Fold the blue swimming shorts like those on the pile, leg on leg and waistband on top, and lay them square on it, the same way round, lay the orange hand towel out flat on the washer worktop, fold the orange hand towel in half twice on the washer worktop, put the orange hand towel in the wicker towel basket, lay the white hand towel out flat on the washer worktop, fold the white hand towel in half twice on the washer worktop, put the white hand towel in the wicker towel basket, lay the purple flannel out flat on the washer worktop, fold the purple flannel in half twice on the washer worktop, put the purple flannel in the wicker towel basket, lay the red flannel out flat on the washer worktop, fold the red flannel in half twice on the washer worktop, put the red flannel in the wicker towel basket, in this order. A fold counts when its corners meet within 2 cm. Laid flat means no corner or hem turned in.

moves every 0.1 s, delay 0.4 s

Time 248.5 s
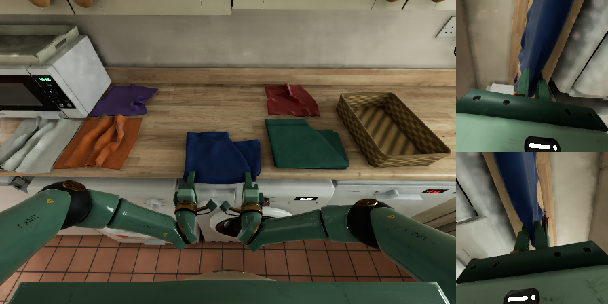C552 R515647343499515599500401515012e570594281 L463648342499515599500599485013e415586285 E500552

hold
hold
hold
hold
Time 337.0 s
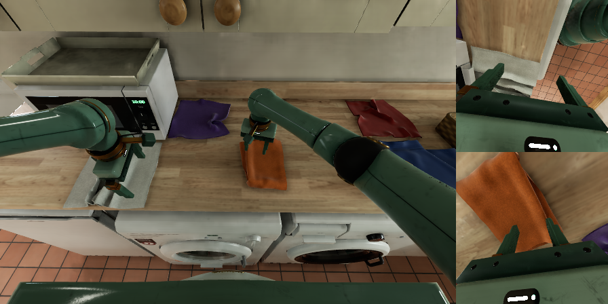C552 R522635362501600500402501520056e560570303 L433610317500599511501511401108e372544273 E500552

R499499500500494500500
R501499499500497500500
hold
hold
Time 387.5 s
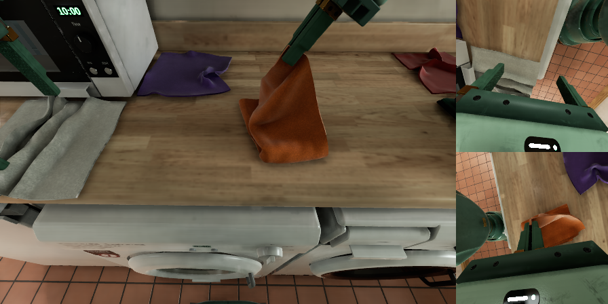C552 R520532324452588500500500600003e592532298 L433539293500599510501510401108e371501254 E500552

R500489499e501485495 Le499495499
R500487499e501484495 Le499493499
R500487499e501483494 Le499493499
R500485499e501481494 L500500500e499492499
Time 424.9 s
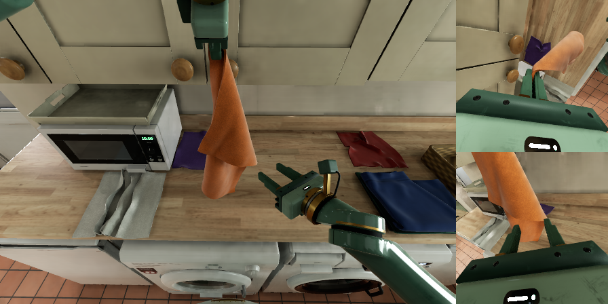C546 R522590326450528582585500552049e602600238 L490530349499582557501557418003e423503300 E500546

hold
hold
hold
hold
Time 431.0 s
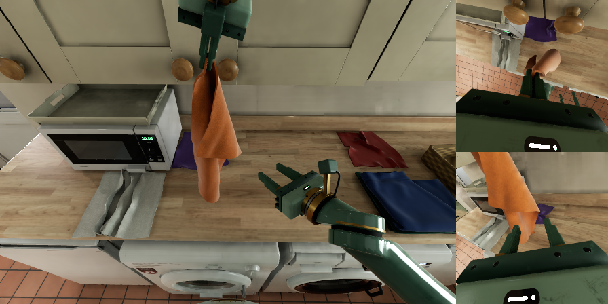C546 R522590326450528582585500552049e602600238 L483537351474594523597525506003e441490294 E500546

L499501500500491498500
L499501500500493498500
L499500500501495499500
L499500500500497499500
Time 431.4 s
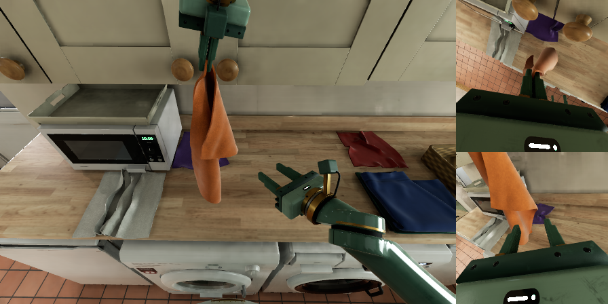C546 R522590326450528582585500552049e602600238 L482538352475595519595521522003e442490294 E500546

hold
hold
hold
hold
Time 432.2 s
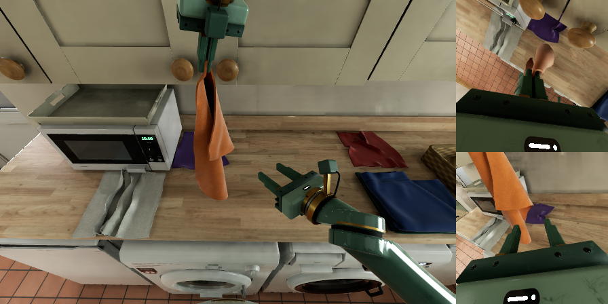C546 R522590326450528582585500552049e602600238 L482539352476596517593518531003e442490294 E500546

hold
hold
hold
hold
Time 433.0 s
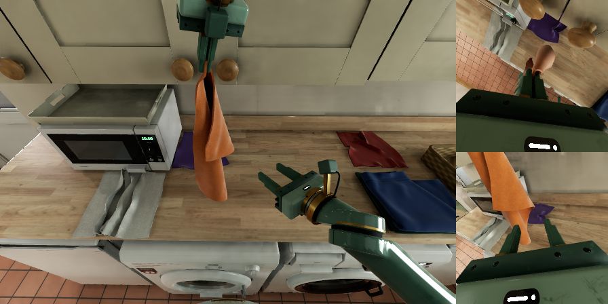C546 R522590326450528582585500552049e602600238 L482539352476596517593518531003e442490294 E500546

hold
hold
hold
hold
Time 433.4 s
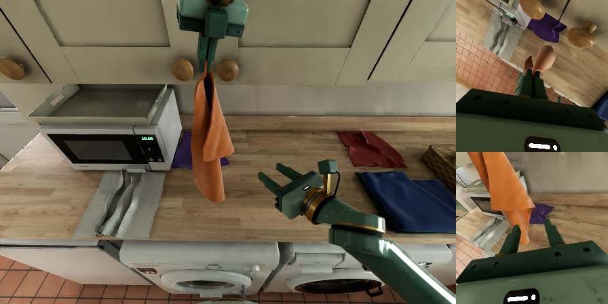C546 R522590326450528582585500552049e602600238 L482539352476596517593518531003e442490294 E500546

hold
hold
hold
hold
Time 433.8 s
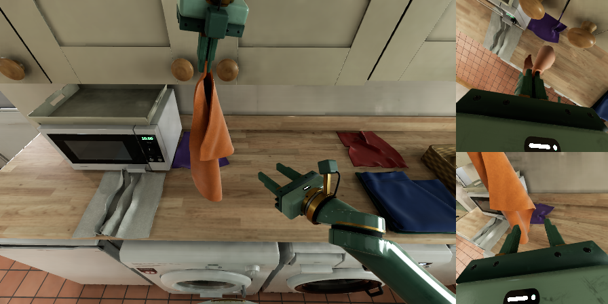C546 R522590326450528582585500552049e602600238 L482539352476596517593518531003e442490294 E500546

hold
hold
hold
hold
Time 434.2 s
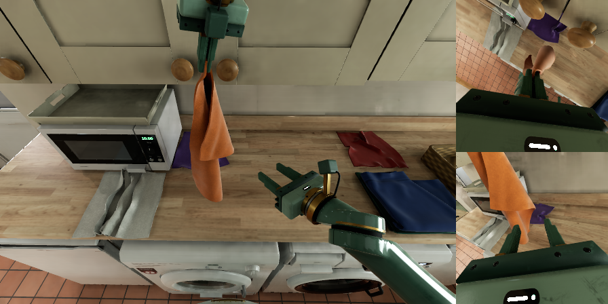C546 R522590326450528582585500552049e602600238 L482539352476596517593518531003e442490294 E500546

hold
hold
hold
hold
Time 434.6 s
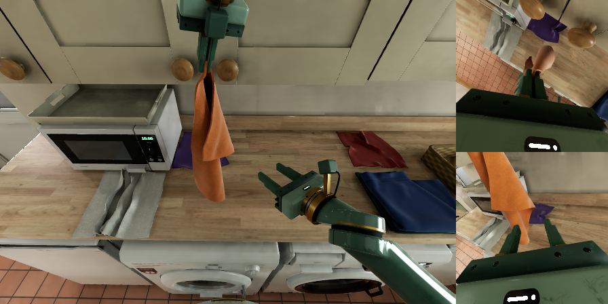C546 R522590326450528582585500552049e602600238 L482539352476596517593518531003e442490294 E500546

hold
hold
hold
hold
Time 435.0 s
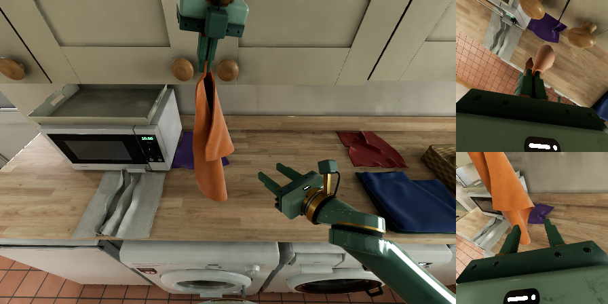C546 R522590326450528582585500552049e602600238 L482539352476596517593518531003e442490294 E500546

hold
hold
hold
R497499500 L500499499501497500500e498503502
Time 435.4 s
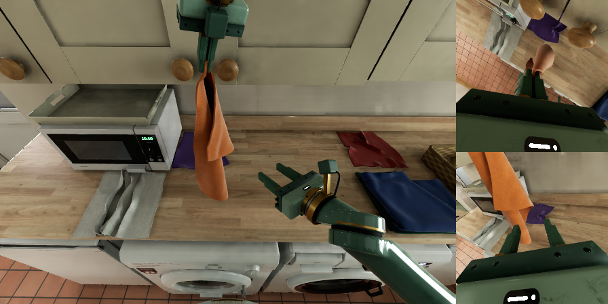C546 R522590326450528582585500552049e602600238 L482539352476596517593518531003e442490294 E500546

R493499500500501500503 L500499499502494499500
R490499500500503500500 L499500500502492499500
R488498501500503500500 L499500500502491498500e499502501
R487497501500503500500 L500499499503490498500e497504503
R487498501500503500500 L500499499503490498500
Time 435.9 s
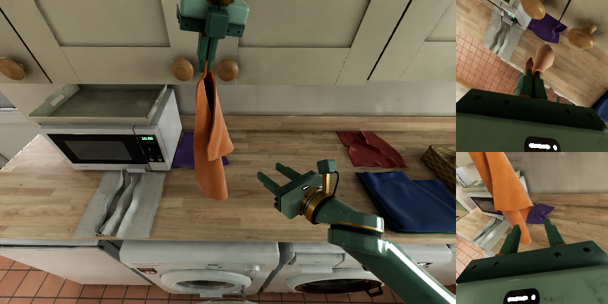C546 R521590326450529582586500552052e600601238 L482539352476596517592517535003e442491294 E500546

R487498501501504500500 L500499500503490498500
R487498501500504500500 L500500500503490498500
R488498501500503500500 L500499499502490498500
R488498501500503499503 L500499499502490498500
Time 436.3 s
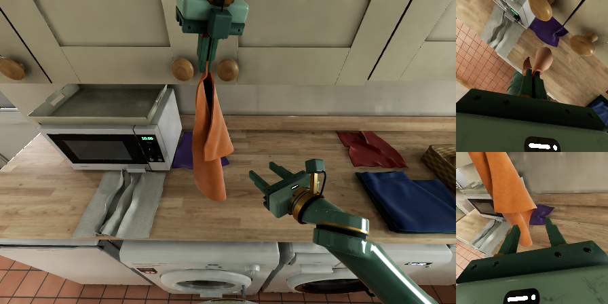C546 R516590326454528584588500548052e591606239 L482539352476596517587513548003e441492295 E500546

R488498501500503499500 L500499500503490498500e500500500
R488497501500503500500 L500500499503490499500
R487498500500504500500 L499500499502490499500
R487498500500504500500 L500499500502490498500
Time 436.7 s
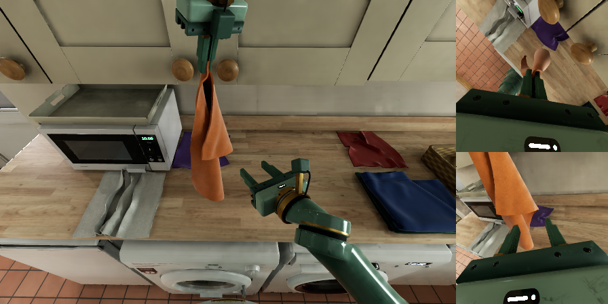C546 R511589327459528587590499543053e581610239 L482539352476596517579509561003e442491294 E500546

R488498501500503500500 L500499500503490498500
R488497501500503500500 L500499499503490498500
R488498501500503500500 L501499499503490498500
R488498501500503500500 L500499499503490498500
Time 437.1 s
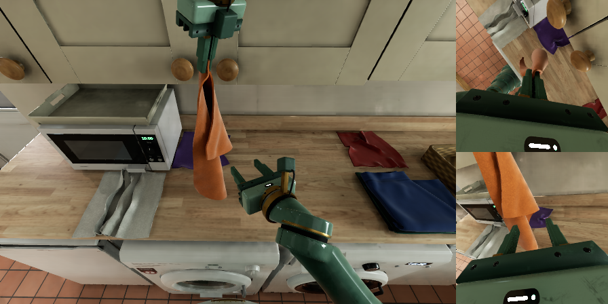C546 R506588328464528589593499538055e570613239 L482539352476596517569505572003e442490294 E500546

R490497501500503500500 L500500500502491499500
R491498500500503500500 L500500500502493499500
R493498500 L500500500501495499500
R495499500500501500500 L500499499501496499500
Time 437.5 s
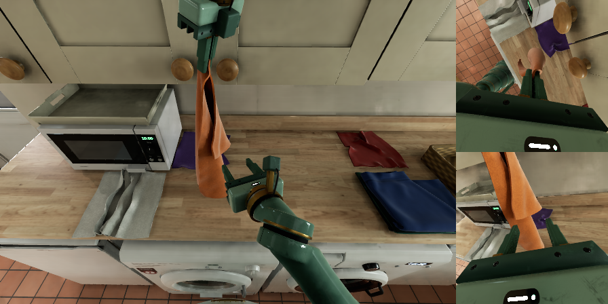C546 R501587328468528590594499533055e562614239 L482539352476595517557500582003e443489293 E500546

L500499499
hold
hold
hold
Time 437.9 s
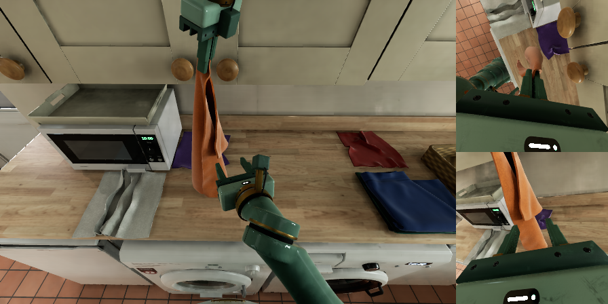C546 R498587329471528591595499530055e557614239 L482539352476596517550498586003e443489292 E500546

hold
hold
hold
hold
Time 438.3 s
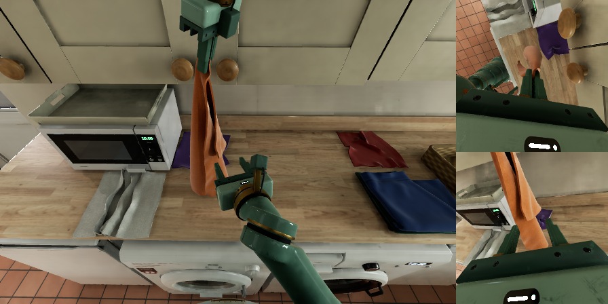C546 R498587329471528591595499530055e556614239 L482539352476596517550497586003e443488292 E500546

hold
hold
hold
hold
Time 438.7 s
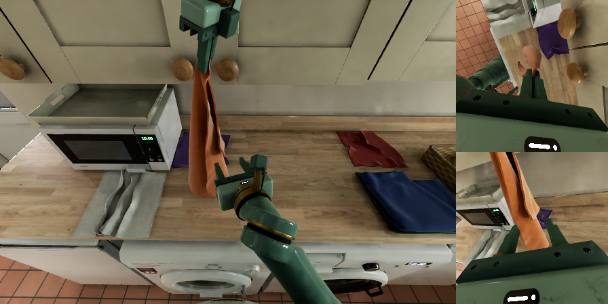C546 R498587329471528591595499530055e556614239 L482539352476596517550497586003e443488292 E500546

hold
hold
hold
hold
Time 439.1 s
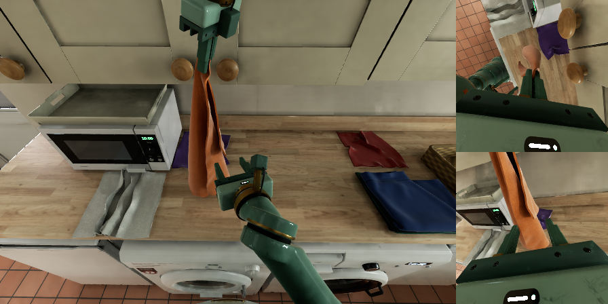C546 R498587329471528591595499530055e556614239 L482539352476596517550497586003e443488292 E500546

hold
hold
hold
hold
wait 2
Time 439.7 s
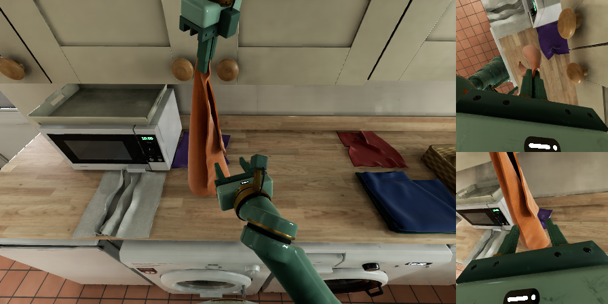C546 R498587329471528591595499530055e556614239 L482539352476596517550497586003e443488292 E500546

hold
hold
hold
hold
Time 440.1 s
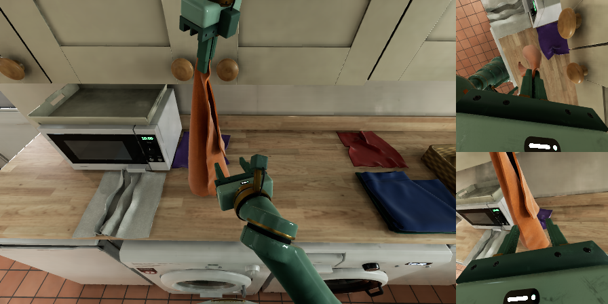C546 R498587329471528591595499530055e556614239 L482539352476596517550497586003e443488292 E500546

hold
hold
hold
hold
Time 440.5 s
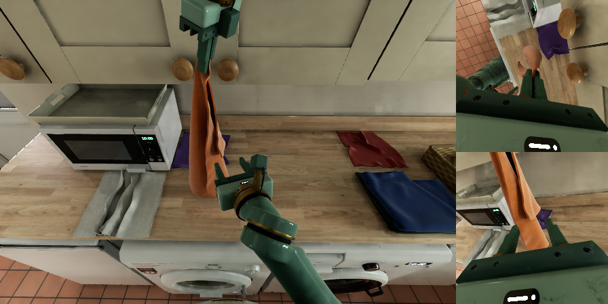C546 R498587329471528591595499530055e556614239 L482539352476596517550497586003e443488292 E500546

hold
hold
hold
hold
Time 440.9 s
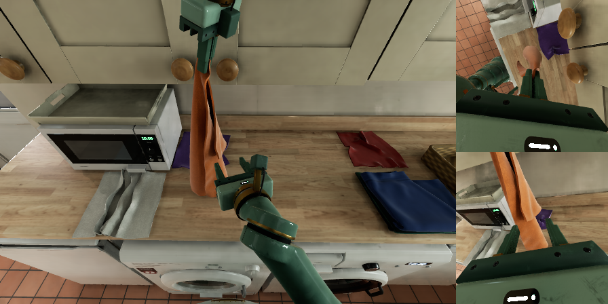C546 R498587329471528591595499530055e556614239 L482539352476596517550497586003e443488292 E500546

hold
hold
hold
hold
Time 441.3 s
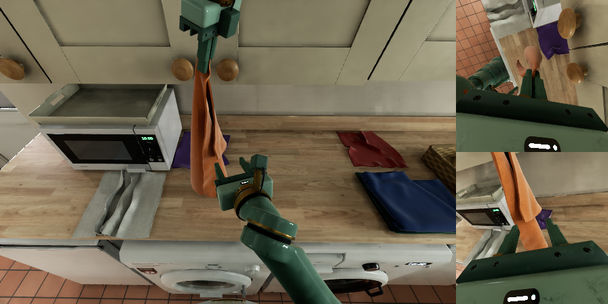C546 R498587329471528591595499530055e556614239 L482539352476596517550497586003e443488292 E500546

hold
hold
hold
hold
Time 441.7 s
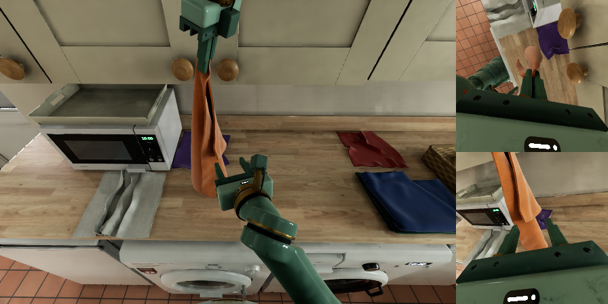C546 R498587329471528591595499530055e556614239 L482539352476596517550497586003e443488292 E500546

hold
hold
hold
hold
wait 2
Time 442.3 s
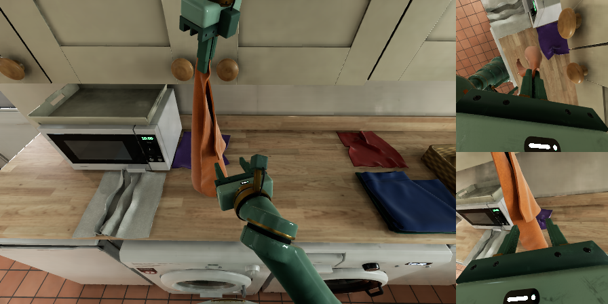C546 R498587329471528591595499530055e556614239 L482539352476596517550497586003e443488292 E500546

hold
hold
hold
hold
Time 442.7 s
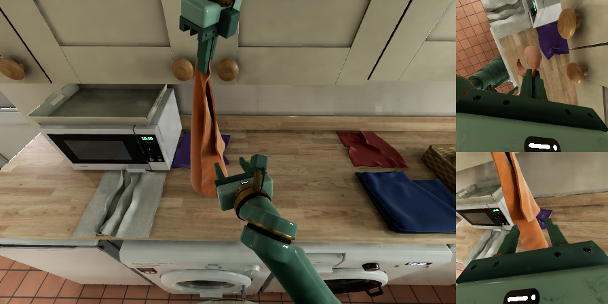C546 R498587329471528591595499530055e556614239 L482539352476596517550497586003e443488292 E500546

hold
hold
hold
hold
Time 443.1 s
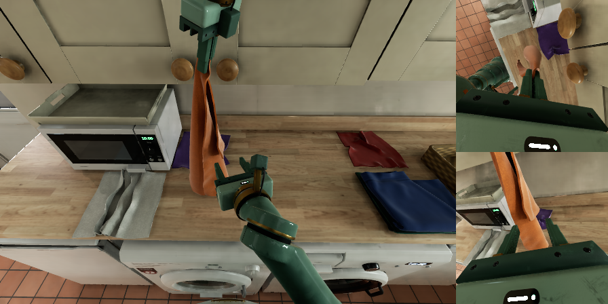C546 R498587329471528591595499530055e556614239 L482539352476596517550497586003e443488292 E500546

hold
hold
hold
hold
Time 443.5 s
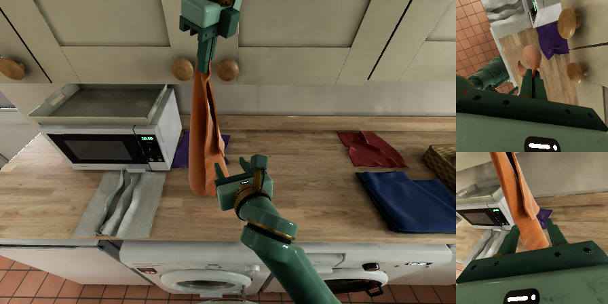C546 R498587329471528591595499530055e556614239 L482539352476596517550497586003e443488292 E500546

hold
hold
hold
hold
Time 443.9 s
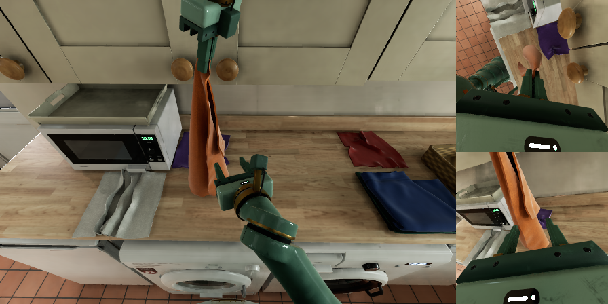C546 R498587329471528591595499530055e556614239 L482539352476596517550497586003e443488292 E500546

R497500503500500500497
R494500507
R492500511500500500492
R491501513500500500487
R491502514
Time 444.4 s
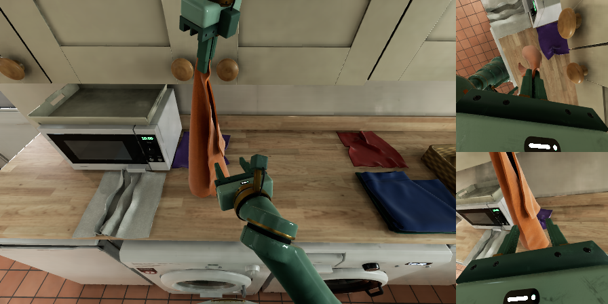C546 R497587329471528591595499530051e556614239 L482539352476596517550497586003e443488292 E500546

R492502515e497497514
R494503515
R495503515
R496503513
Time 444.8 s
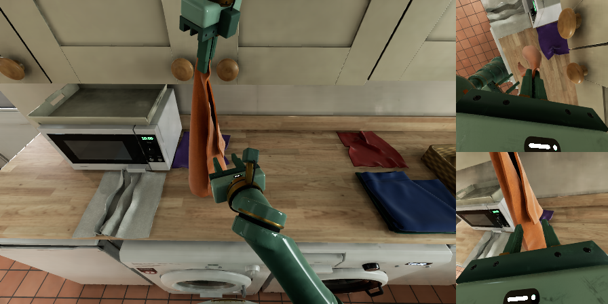C546 R494588335471528592595499530039e553613244 L482539352476596517550497586003e443488292 E500546

R497503511
R498503508
R499502506
hold
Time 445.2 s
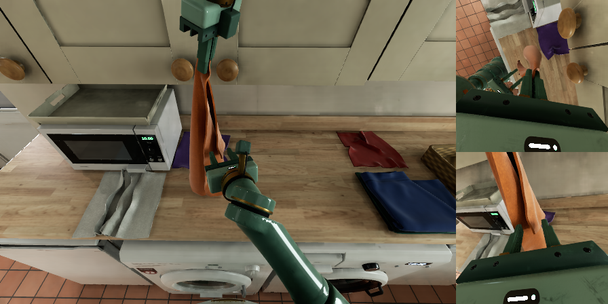C546 R491589341471528592595499530039e551612249 L482539352476596517550497586003e443489292 E500546

hold
hold
hold
hold
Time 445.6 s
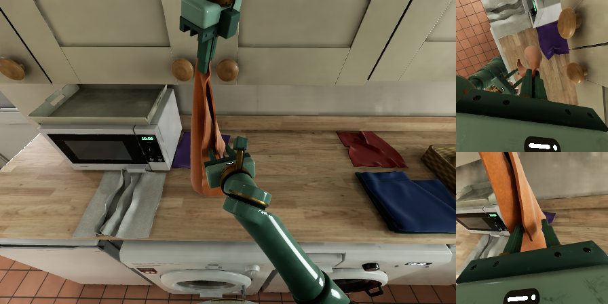C546 R491590344471528592595499530039e551611251 L482539352476596517550497586003e443489292 E500546

hold
hold
hold
hold
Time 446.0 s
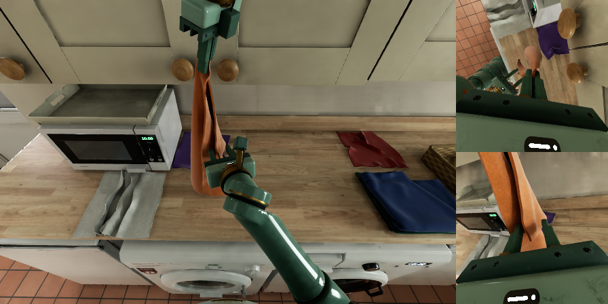C546 R491590344471528591595499530039e551611251 L482539352476596517550497586003e443489292 E500546

hold
hold
hold
hold
hold
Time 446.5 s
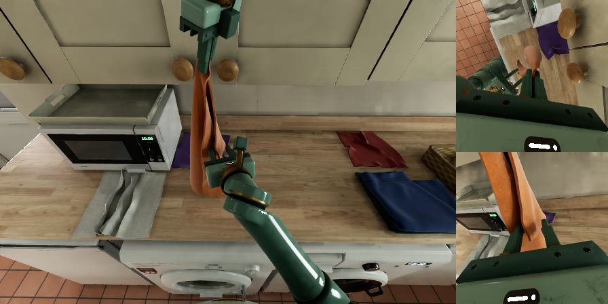C546 R491590344471528591595499530039e551611251 L482539352476596517550497586003e443489292 E500546

R500500500500500500485
hold
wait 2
R500499499501500500486
hold
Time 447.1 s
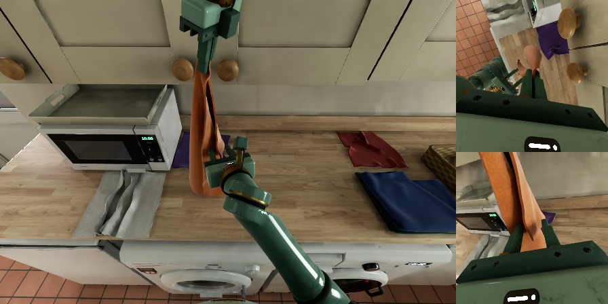C546 R491590344471528591595499530024e551611251 L482539352476596517550497586003e443489292 E500546

R500499499500500500500
hold
R499500500
R499500500500500500495
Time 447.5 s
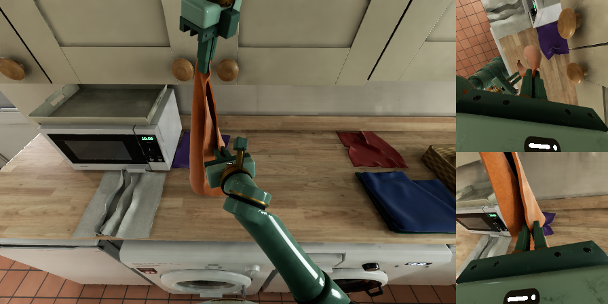C546 R491590344471528592595499530009e551612251 L482539352476596517550497586003e443489292 E500546

R500499500500500500495
hold
hold
R500500499
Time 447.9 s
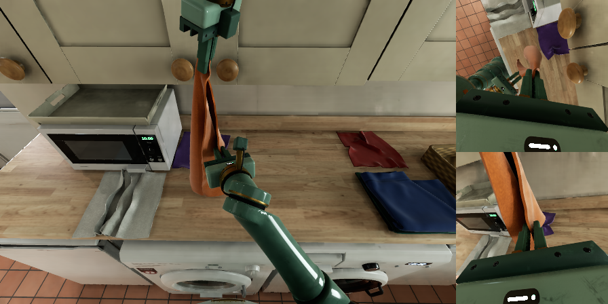C546 R490590344471528592595499530003e551611251 L482539352476596517550497586003e443489292 E500546

R500500499500500500490
hold
hold
hold
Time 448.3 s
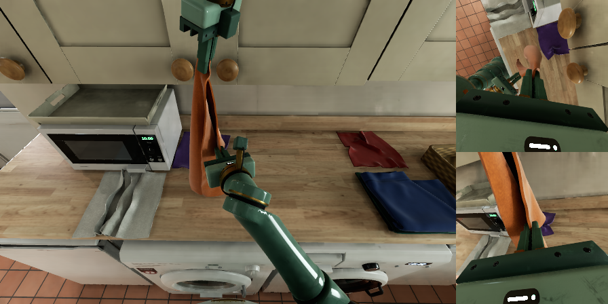C546 R490590344471528592595499530003e551611251 L482539352476596517550497586003e443489292 E500546

hold
hold
hold
hold
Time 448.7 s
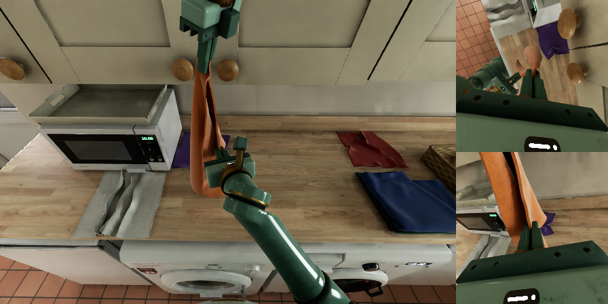C546 R490590344471528592595499530003e551611251 L482539352476596517550497586003e443489292 E500546

hold
hold
hold
hold
hold
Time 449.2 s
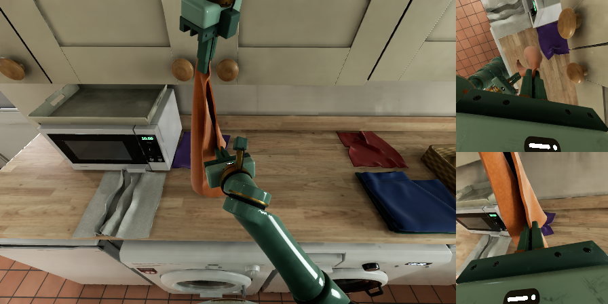C546 R490590344471528592595499530003e551611251 L482539352476596517550497586003e443489292 E500546

hold
hold
hold
hold
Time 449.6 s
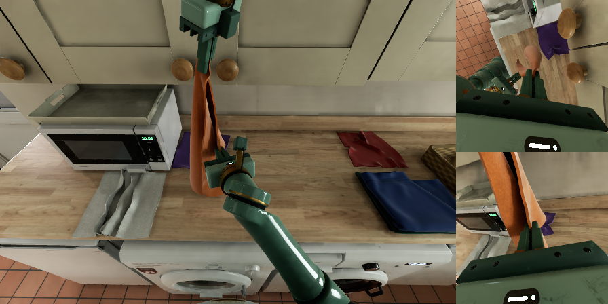C546 R490590344471528592595499530003e551611251 L482539352476596517550497586003e443489292 E500546

Re503499503
Re515497515
Re527492528
Re532487535
Re532483537 L500499500500499500500
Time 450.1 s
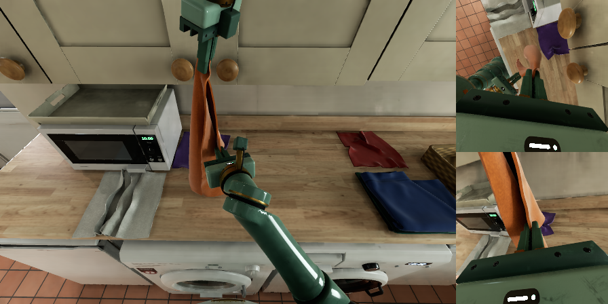C546 R490590344471528592595499530003e552611251 L482539352476596517550497586003e443489292 E500546

Re529480537
R500499500500500499500e525476537
Re522473536
R500499500500500500500e519470534
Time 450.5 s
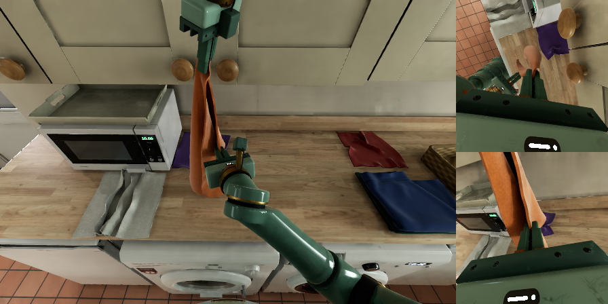C546 R490590344471528592595500530003e564607265 L482539352476596517550497587003e443489292 E500546

Re516468533
R501499500e513467531
R504497499499499498500e511475521 L500500499500503500500
R509494497498498496500e511485510 L501499498499508501500
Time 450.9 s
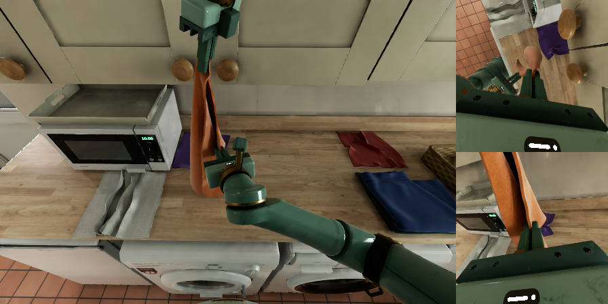C546 R490590344471528592595499530003e573595280 L482539352476596517550497587003e443489292 E500546

R513491495497498494500e513490504 L501499496499512502500
R517488494497497493500 L502499495498514502500
R519487494497497492500 L502499495498516502500
R519487494497497492500 L502500496498517502500
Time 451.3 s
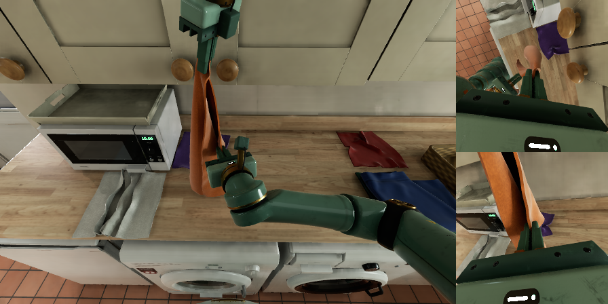C546 R492590344471529591595498531003e577586288 L482539352476596517553498585003e443489292 E500546

R518487494497497492500 L502500496498517502500
R518487494497497492500 L502500496498516503500
R519488494497497491500e515484503 L502499495498516503500
R519488494497497491500e515482503 L503499495498517502500
